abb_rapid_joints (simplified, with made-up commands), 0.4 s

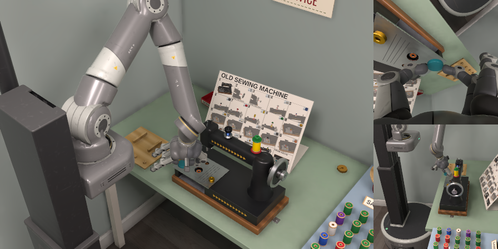R joints -13 50 -36 139 -64 -56 -50, 406 -44 122, 18 32 -93, -68 73 12, 31, tips 0 -29 158, 30 108 170, 0 25 160, -30 105 171. Torso joints 862. Base. Camera -517 -943 1321, 57 54 -62, 67 -74 -2
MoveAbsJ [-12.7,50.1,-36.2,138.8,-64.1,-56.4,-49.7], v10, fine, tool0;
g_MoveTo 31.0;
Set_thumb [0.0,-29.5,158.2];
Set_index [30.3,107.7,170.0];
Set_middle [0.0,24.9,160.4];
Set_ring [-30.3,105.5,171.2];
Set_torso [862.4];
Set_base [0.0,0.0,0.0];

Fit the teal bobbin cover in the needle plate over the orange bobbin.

MoveAbsJ [-10.6,53.4,-35.2,136.8,-54.5,-55.6,-52.3], v150, fine, tool0;
g_MoveTo 16.1;
Set_thumb [0.0,-27.3,156.9];
Set_index [30.3,107.3,170.2];
Set_middle [0.0,20.4,158.8];
Set_ring [-30.3,105.6,170.9];
Set_torso [863.5];
Set_base [-0.1,0.0,0.0];
